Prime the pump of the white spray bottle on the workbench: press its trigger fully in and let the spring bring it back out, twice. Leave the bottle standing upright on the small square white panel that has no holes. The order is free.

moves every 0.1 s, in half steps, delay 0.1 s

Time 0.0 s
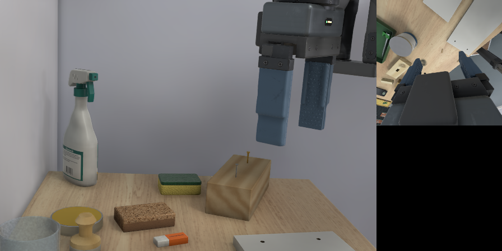C513 R531530381500600500557500582094e610507405

R503496500
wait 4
R504496501
R504486501e500490500
R501470501e497472500
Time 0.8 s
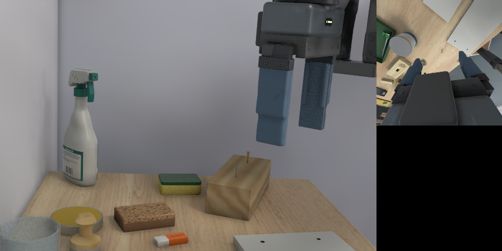C513 R531530381500600500557500582094e610506405

R501454501e500458500
R504448501e497456500
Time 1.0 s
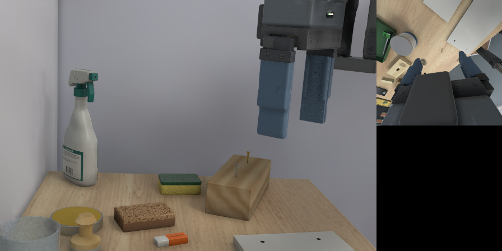C513 R531527381500600500557500582094e610504405

R504448501e497458500
R503456500e500460500
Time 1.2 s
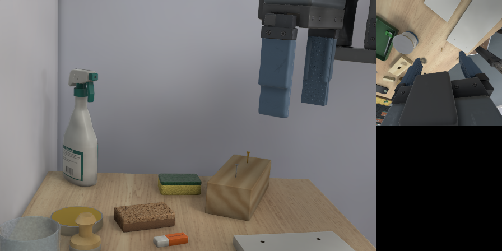C513 R531522381500600500557500582094e610499405

R503464500e500466500
R503468500e501470501
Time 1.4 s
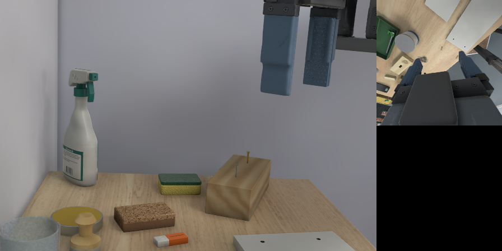C513 R531517381500600500557500582094e610494405

R503480503e504478501
R504492501
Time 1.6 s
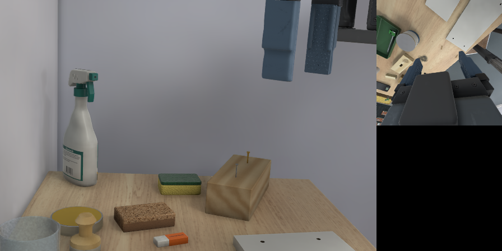C513 R531514381500600500557500582094e610491405

hold
hold
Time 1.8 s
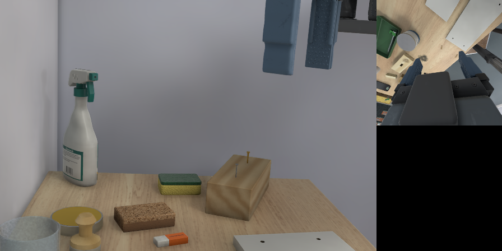C513 R531513381500600500557500582094e610490405

hold
R471502525506498511500e499490499
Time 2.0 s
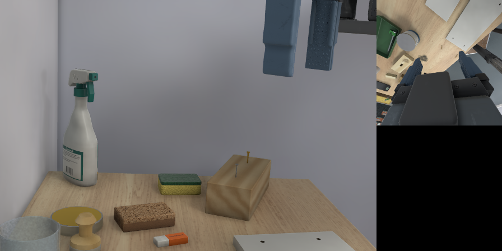C513 R531513381500600500557500582094e610490405

R437508551515494522500e492496500
R422510564518492528500e477518504
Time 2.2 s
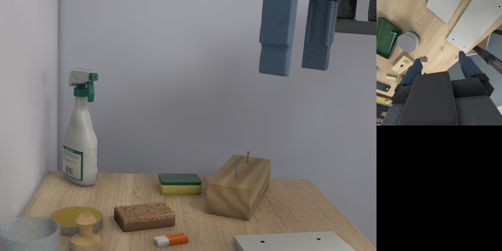C513 R529514383497600502557500582094e610489405

R415510571518492530500e473540508
R418512574517494532500e474554511
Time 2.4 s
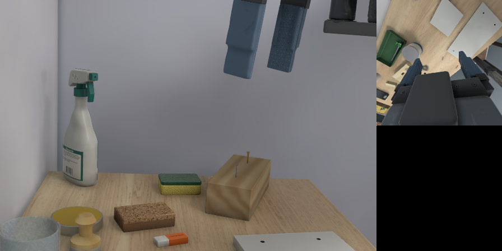C513 R520515390487599508554500584094e608491405

R419512575517492532500e476560514
R425512578515492533500e481560515
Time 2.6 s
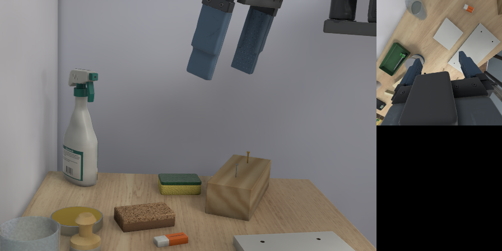C513 R508517400472595515551501586094e604500407

R428512581513492533500
R434512586511490535500
